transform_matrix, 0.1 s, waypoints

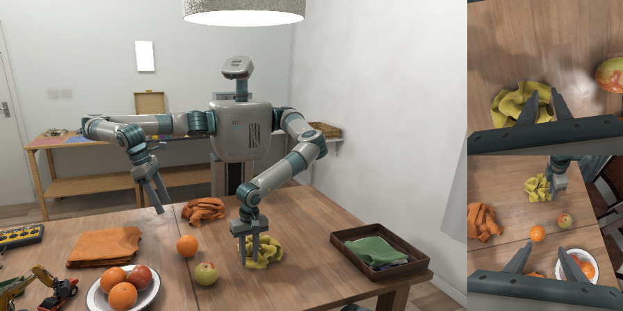R 492 -434 235, 12 32 -94, 94 -34 0, 69. L 603 -153 27, 0 2 -100, 4 -100 -2, 34. Base. Camera 1414 -464 712, -91 28 -32, 29 96 0
right matrix: 0.315 0.942 0.119 0.492 0.885 -0.337 0.320 -0.434 0.342 0.004 -0.940 0.235; gripper: 0.069
left matrix: 0.999 0.037 0.001 0.603 0.037 -0.999 0.021 -0.153 0.001 -0.020 -1.000 0.027; gripper: 0.034
base: 0.000 0.000 0.000

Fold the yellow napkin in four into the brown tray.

right matrix: 0.312 0.943 0.116 0.492 0.887 -0.332 0.322 -0.435 0.342 0.002 -0.940 0.235
left matrix: 0.999 0.032 0.001 0.603 0.032 -0.999 0.012 -0.155 0.002 -0.012 -1.000 0.031
